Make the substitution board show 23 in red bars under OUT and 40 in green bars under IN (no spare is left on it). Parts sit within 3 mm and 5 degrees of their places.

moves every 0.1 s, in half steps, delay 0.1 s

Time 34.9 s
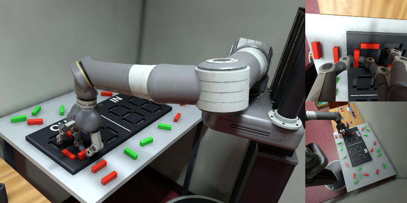C529 R459649430497600503420496560010t500483676i530595677m500517678r470597676e538553372

R501508502
R500506500
R500506500
hold
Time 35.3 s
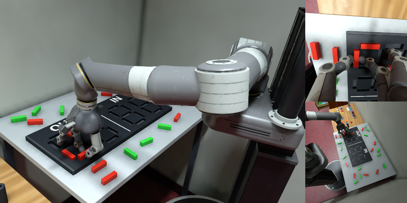C529 R459650430497600503420496560010t500483676i530595677m500517678r470597676e538554372

hold
R501504502t500506498m500491497r500499500
R501502502t500499500m500499500r500499500
R501498502t500498500m500501500r500501500
R499494503t500497500m500503500r500501500
R493484507t500496500m500504500
R486472511499498498500t500491500i500508496m500508500r500507496
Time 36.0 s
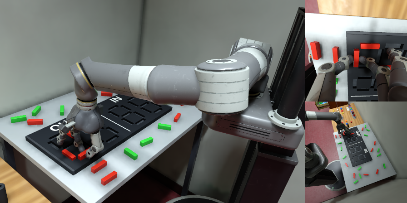C529 R459649430497600503420496560015t500481676i530595677m500519678r470598675e538554372

R479474515500498500500t500487499i500517491m500509500r500515491e483492510
R475482520502500503500t500490500i500522486r500516490
R475492517502500503500t500494500i500519487r500516489
R479500515502500503500t500499500i500514489m500502500r500514489
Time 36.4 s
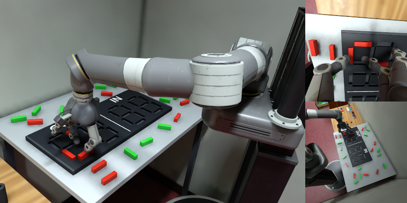C529 R455644433496600503420495559033t500470676i530609669m500527678r470609669e535552374

R489510509i500509493r500511491
R500516500i500505495
R503518498
R503522498r500502499
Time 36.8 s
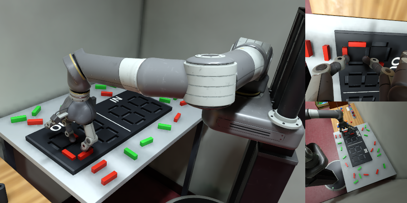C529 R452645435495600504420494559036t500469675i530624658m500529678r470623658e533553376

R502516499t500498501i500505496
Ri500505496
hold
Rt500497502i500503497
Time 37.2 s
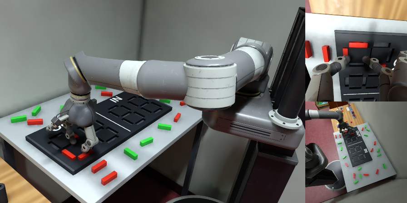C529 R452647435495600504420494559035t500471675i530622659m500529678r470625657e533554376

R500506500i500501499
R500496500t500496502
R503482498
R519472486e528488485
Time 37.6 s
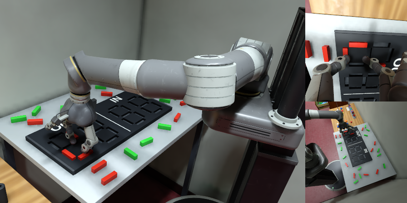C529 R452647435495600504420494559036t500469676i530625657m500529678r470625657e533553376

R537472473500502500500t500500499
R556486461500504500500t500501499
R566504455499506498500
R563518457e564510470
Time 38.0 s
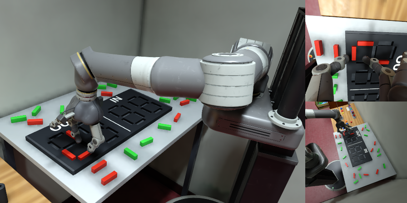C529 R460642429495600504421493560038t500468676i530625657m500529678r470625657e542550371

R551524464499504498500e552516478
R533520477e532512487
R517510490e515508493
R506504494
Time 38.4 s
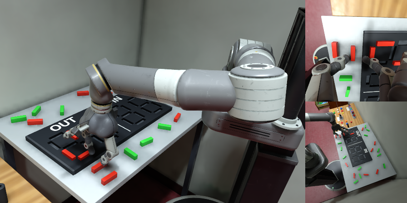C529 R471646422495600504422494563037t500468676i530625657m500529678r470625657e554552366

hold
hold
hold
R498510501499498498500t500504500m500496500
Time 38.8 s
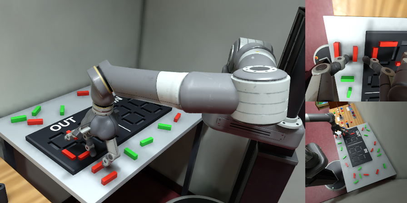C529 R472647421496600504422494563037t500468676i530625657m500529678r470625657e554553365

R497522499t500505500m500495500
R497526499500498500500t500505500
R500524500t500505500m500495500
R500516500t500505500m500495500
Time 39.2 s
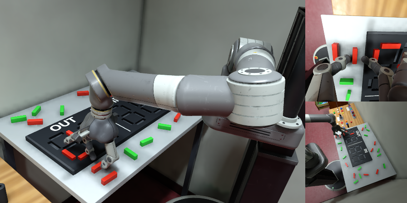C529 R471651421496600503422495562029t500472676i530625657m500525678r470625657e553555366

R500508500t500505500m500495500
Rt500505500m500496500
Rt500505500m500496500
Rt500505500m500496500
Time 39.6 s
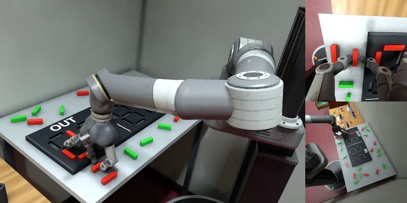C529 R471653420496600503421495562018t500477676i530625657m500519678r470625657e553556366

Rt500505500m500496500
Rt500501500m500499500
Rt500504498i500498502m500493497r500498501
Rt500508496i500494505m500486494r500494505
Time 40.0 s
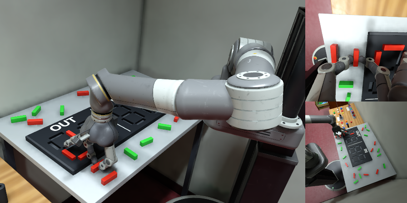C529 R471653420496600503421495562013t500481676i530625657m500517678r470625657e553556366

R500496500t500511495i500493506m500483492r500493506
R500488500i500492506m500484493r500492506
R500474500i500492506m500483493r500492506
R498462504i500492506r500492506
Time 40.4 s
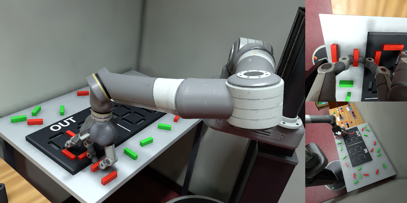C529 R471652420496600503421495562010t500482675i530618662m500515677r470618663e553555366

R481456514i500492505r500492505e483474510
R461458528i500492505r500492505e458480519
R438468547499498498500i500492505r500492505e427482533
R422482560498496497500i500492505r500492505e404488547
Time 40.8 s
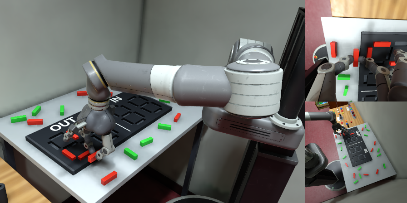C529 R467643424496600503422495562010t500482675i530608669m500515677r470608669e549550368

R416500566i500492505r500492505e401504553
R420512561499498498500e410510555
R439518546e433518543
R457520533498498501500
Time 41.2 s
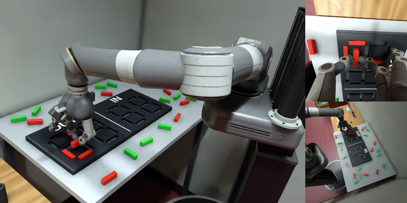C529 R450642437499600502420498560010t500482675i530600675m500515677r470599675e528550379

R474516518
R487510510
R495504503
hold
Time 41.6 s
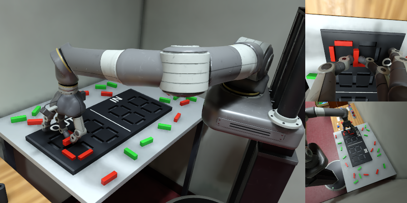C529 R443645442499600501420499559010t500482675i530599675m500515677r470598675e521552385

hold
hold
R502506499502500503500
R502512496503500505500
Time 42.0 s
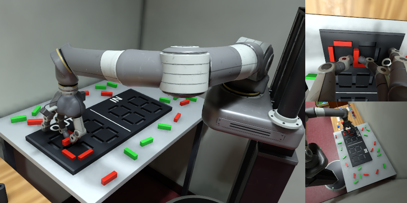C529 R442646442498600501420498559010t500482675i530599675m500515677r470598675e521552384

R502514496
R502510499
R501508502
R500508500
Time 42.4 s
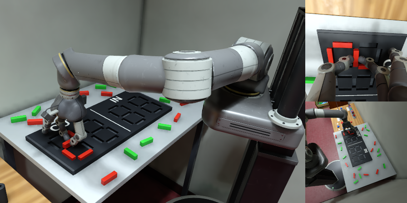C529 R443648441496600503420495559010t500482675i530599675m500515677r470598675e522555383

R500508500
R501506502
hold
R500504500
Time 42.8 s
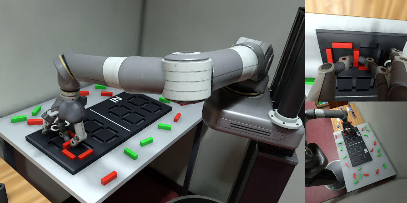C529 R443649442496600503420495559010t500482675i530599675m500515677r470598675e522555383

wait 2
Rt500505498m500491497
R500500500t500501500m500499500
R500498500t500498500m500501500
R498494501t500497500m500503500
R493484504499500498500t500496500m500504500
R489476509t500492500i500507496m500508500r500508496
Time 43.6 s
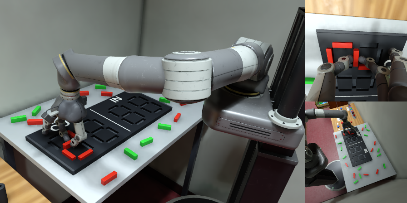C529 R443649441496600503420495559014t500480675i530599675m500517678r470598675e522555383

R482476516500500500500t500490500i500514491m500510500r500515491e487494513
R475482520504500502500i500515490r500519487e487506510
R474492518i500515490r500515489
R479502515502500503500i500514489r500511491
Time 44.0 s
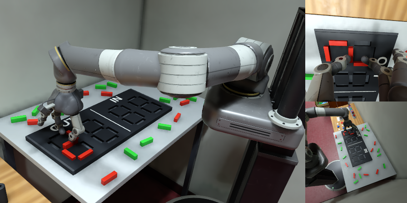C529 R439644445496600503420495559032t500471675i530609669m500526678r470610668e519553386

R491510508i500511492m500501500r500508493
R501516502r500506495
R503518498
R504520500t500499501
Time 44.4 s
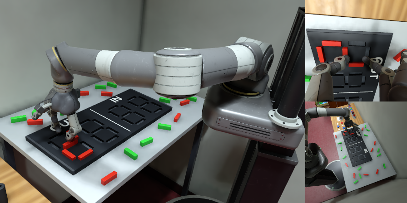C529 R436645446495600504420493559035t500470675i530623658m500528678r470622659e518555387

R503516501i500501499
hold
Rt500497502
hold
R502506499
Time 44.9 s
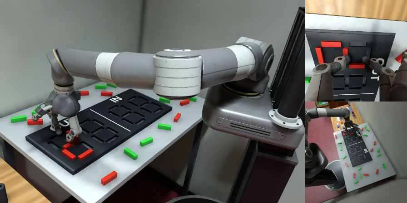C529 R436647446495600504420494559034t500470675i530624657m500528678r470625657e518555387

R502496499t500496502
R499482503501502502500
R488472512499508503500t500498501e496496505
R474472523497514502500t500501499
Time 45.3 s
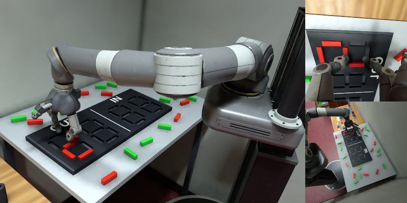C529 R436644447494600504421493560037t500467677i530624657m500528678r470625657e518554387

R455484537495522503500
R439492546494528506500
R435498554493532507500
R433498555493536507500e450524561
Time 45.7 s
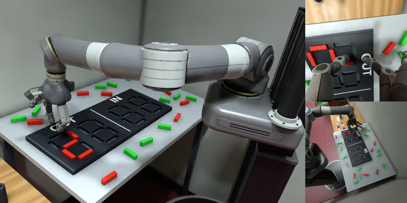C529 R425641455492600502433494574036t500469676i530624657m500528678r470625657e510555395

R432500558494536509500e455530560
R431504556495536510500e461530559
R435510554495534510500e465530559
R440516548496530509500
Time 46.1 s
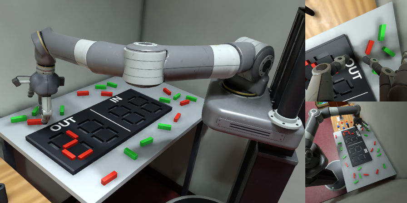C529 R410642467487599500456495590036t500469676i530624657m500528678r470625657e500561409

R455522537498524508500
R468520524498516508500
R481514514499510505500
R489508509
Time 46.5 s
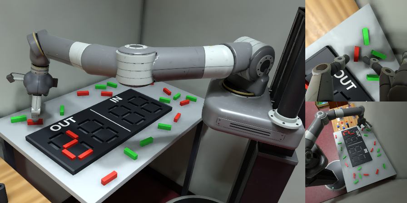C529 R401646475483599500471495596036t500469676i530624657m500528678r470625657e494566419

hold
hold
hold
R497512499501502502500t500505500m500496501
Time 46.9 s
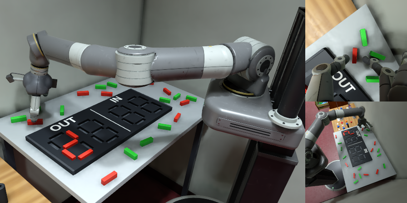C529 R400647476482598500473495596036t500469676i530624657m500528678r470625657e494567421

R496524498
R498526497t500505500m500496500
R499522498t500505500m500494500
R500516500t500505500m500494500
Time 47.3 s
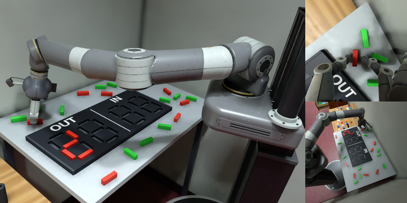C529 R400651475482598501473494596028t500473676i530624657m500525678r470625657e494569421

R500508500t500505500e500512500
R500502500t500505500m500494500
Rt500505500m500494500
R501500502t500505500m500494500
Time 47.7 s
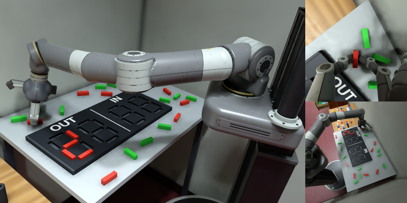C529 R399653475482598501473494596016t500479676i530624657m500518678r470625657e494571421

Rt500505500m500494500
Rt500504498i500499501m500493497r500499501
Rt500507497i500493506m500487494r500494505
Rt500511495m500482491r500493506
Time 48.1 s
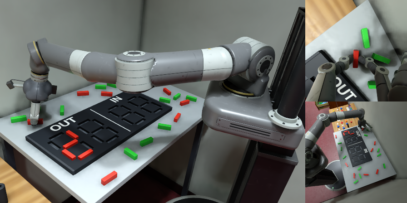C529 R400653475482598501473494596012t500481676i530624657m500516679r470624657e494571421

R500496500i500492506r500493506
R500488500t500512495i500492506m500482492r500492506
R500474500i500492506r500492506
R502462499i500492505r500492506
